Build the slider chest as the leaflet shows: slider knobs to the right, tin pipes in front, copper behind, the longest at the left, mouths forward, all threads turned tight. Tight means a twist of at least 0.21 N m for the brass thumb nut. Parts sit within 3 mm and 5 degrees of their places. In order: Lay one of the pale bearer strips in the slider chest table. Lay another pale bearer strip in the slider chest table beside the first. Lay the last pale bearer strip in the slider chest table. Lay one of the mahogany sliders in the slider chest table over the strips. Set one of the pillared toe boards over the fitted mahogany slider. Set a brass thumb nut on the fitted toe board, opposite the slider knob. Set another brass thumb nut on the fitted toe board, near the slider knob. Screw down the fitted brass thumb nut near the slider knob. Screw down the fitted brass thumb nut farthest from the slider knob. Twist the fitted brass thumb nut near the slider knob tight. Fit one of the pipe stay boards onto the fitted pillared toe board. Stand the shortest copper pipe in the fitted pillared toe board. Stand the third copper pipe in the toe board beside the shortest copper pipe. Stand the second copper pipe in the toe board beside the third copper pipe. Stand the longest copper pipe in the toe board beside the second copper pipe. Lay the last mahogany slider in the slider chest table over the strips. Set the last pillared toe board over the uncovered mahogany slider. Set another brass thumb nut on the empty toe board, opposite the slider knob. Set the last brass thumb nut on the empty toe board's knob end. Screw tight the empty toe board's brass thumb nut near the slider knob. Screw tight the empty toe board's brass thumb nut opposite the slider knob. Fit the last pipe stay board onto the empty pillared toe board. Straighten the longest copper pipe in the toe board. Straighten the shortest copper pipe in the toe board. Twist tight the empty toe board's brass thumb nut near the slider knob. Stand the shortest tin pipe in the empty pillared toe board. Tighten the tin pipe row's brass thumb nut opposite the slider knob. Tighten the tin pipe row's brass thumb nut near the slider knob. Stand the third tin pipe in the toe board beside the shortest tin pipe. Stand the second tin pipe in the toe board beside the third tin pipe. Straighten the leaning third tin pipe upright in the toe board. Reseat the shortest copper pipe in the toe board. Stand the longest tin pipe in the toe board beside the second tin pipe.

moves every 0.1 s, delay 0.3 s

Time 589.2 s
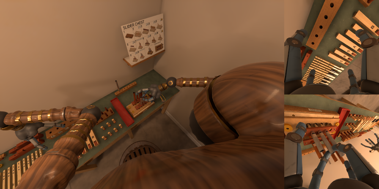C557 R501685358428569497431428497180t500385678i516500679m500585679r484501679e636594317 L319685283500600500591500541195t500610679i610500679m500390679r390500679e420635296 E475556

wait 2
Ri508500501r492500501
hold
Rr492500501
R499500499i507499500r493499500
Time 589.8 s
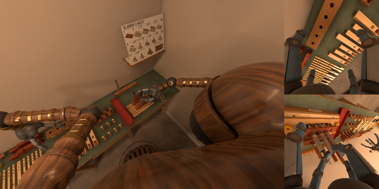C557 R501686358428569497431428497180t500385678i516501679m500585679r484502679e636594317 L319685284500600500591500541195t500610679i610500679m500390679r390500679e420635297 E475556

Ri503499499r497499499
Rr499499499
hold
hold
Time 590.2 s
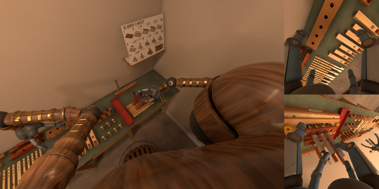C557 R501686358428569497431428497180t500385678i524501679m500585679r475501680e636594317 L319685284500600500591500541195t500610679i610500679m500390679r390500679e420635297 E475556

Rr500499500
hold
hold
R499499499501493500500
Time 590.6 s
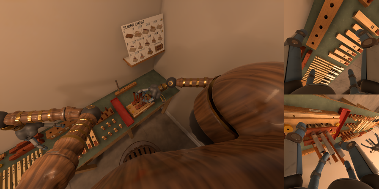C557 R501686358428569497431428497180t500385678i525500679m500585679r475501679e636594317 L319685284500600500591500541195t500610679i610500679m500390679r390500679e420635297 E475556

R499498500501487500500
R498498501500485500500
R499498501500484499500e486506517
R499498501500484499500
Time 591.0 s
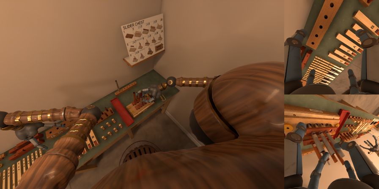C557 R501686359428569492431428492180t500385678i525500679m500585679r475500679e636595318 L319685284500600500591500541195t500610679i610500679m500390679r390500679e420635297 E475556

R498498500500485500500
R498498499500491500500
hold
hold
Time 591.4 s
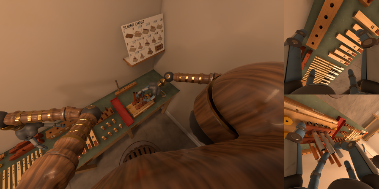C557 R501685359432569476435428476180t500385678i525500679m500585679r475500679e631598323 L319685283500600500591500541195t500610679i610500679m500390679r390500679e420635296 E475556

R500499499500500500500
hold
Ri492500500r508500500
hold
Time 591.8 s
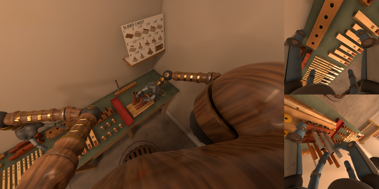C557 R500685358434569472436428473180t500385678i525500679m500585679r475500679e629599325 L319685283500600500591500541195t500610679i610500679m500390679r390500679e420635297 E475556

Ri492500500r508500500
Ri494500500r506500500
hold
Ri496500500r503500499
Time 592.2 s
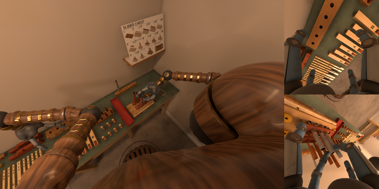C557 R500685359434569472436428473180t500385678i519500679m500585679r481500679e629599325 L319685283500600500591500541195t500610679i610500679m500390679r390500679e420635296 E475556

Ri495499498r505500498
Ri493499497r507500496
Ri492498495r508500495
Ri491498494r509500494
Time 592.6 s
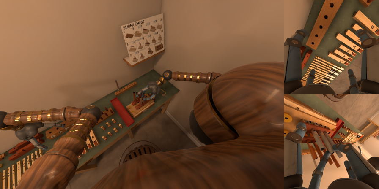C557 R500685359434569472436428473180t500385678i517500680m500585679r483500680e629599325 L319685283500600500591500541195t500610679i610500679m500390679r390500679e420635297 E475556

Rr510500494
hold
hold
hold
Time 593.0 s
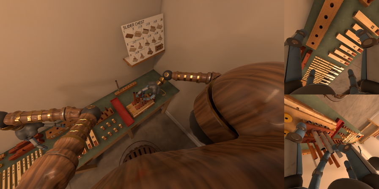C557 R500685359434569472436428473180t500385678i516499679m500585679r484499679e629599325 L319685283500600500591500541195t500610679i610500679m500390679r390500679e420635296 E475556

hold
hold
hold
R500498498500506500500
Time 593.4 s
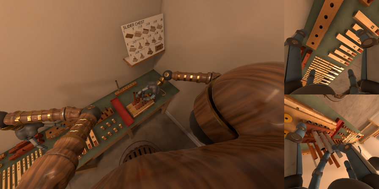C557 R500685359434569472436428473180t500385678i516499679m500585679r484499679e629599325 L319685283500600500591500541195t500610679i610500679m500390679r390500679e420635296 E475556

R500498497500512500500e509493492
R501498496501516500500
R500499496501518499500
R500499496500519499500
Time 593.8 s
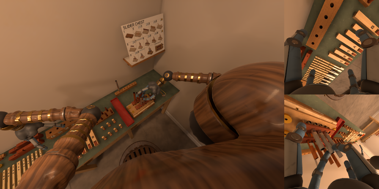C557 R500685359432569476435428477180t500385678i516499679m500585679r484499679e630599324 L319685283500600500591500541195t500610679i610500679m500390679r390500679e420635296 E475556

R499499496500517500500
R499499497501511501500e503490500
hold
hold
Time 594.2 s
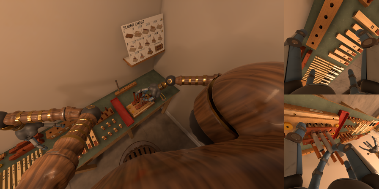C557 R500685358429570492430429493180t500385678i516499679m500585679r484499679e635593320 L319685283500600500591500541195t500610679i610500679m500390679r390500679e420635297 E475556

hold
hold
hold
hold
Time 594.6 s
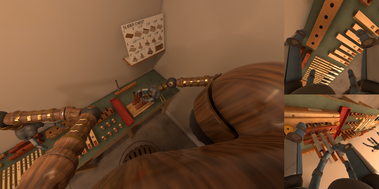C557 R500685358428569500431428499180t500385678i516499679m500585679r484499679e636590320 L319684284500600500591500541195t500610679i610500679m500390679r390500679e420635297 E475556

R500499500500495499500
R500500500500492499500
R499500499500494500500
R499500499
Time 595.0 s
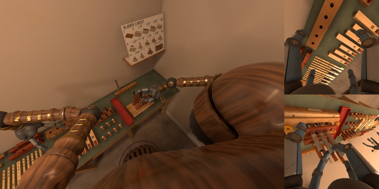C557 R500685358428570499430428498180t500385678i516499679m500585679r484499679e636590320 L319684284500600500591500541195t500610679i610500679m500390679r390500679e420635297 E475556

hold
hold
R499500498
hold
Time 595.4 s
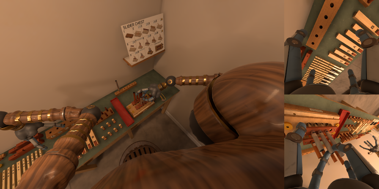C557 R500685358429570494431428493180t500385678i516499679m500585679r484500679e635591320 L319684283500600500591500541195t500610679i610500679m500390679r390500679e420635297 E475556

hold
R499500498
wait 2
R499500499
hold
Ri508500501r492500501
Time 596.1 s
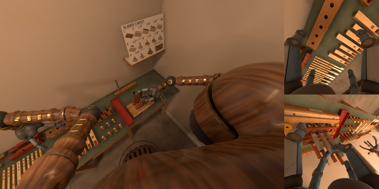C557 R500685358429570494431428493180t500385678i516500679m500585679r484500679e635591321 L319685284500600500591500541195t500610679i610500679m500390679r390500679e420635297 E475556

hold
Ri508500500r492500500
Ri507500500r492500500
Ri503500500r497500500
Ri501500500
hold
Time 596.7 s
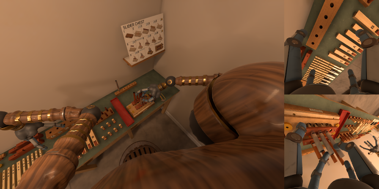C557 R500685358429570494430428493180t500385678i523500679m500585679r477500679e635592321 L319684283500600500591500541195t500610679i610500679m500390679r390500679e420635297 E475556

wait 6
R500498499
hold
hold
hold
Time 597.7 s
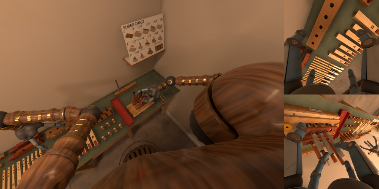C557 R500685358429570494430428493180t500385678i525500679m500585679r475500679e635591321 L319684283500600500591500541195t500610679i610500679m500390679r390500679e420635297 E475556

Rm500510500
Rm500519496
Rm500519496
Rm500519495
Rm500519494
